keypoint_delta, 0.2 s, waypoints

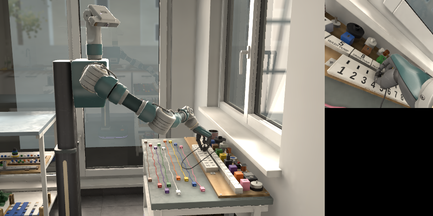R 231 577 1735, 3 100 1, 100 -3 3, 2, tips 14 35 123, 16 59 125, 6 45 63, -10 43 56, -22 42 51. Base. Camera 1434, 0 20 98, 100 -1 0

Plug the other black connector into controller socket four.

R499514496503499498494500499t505534484i507467483m500500501r500500500l501500500 B500500500
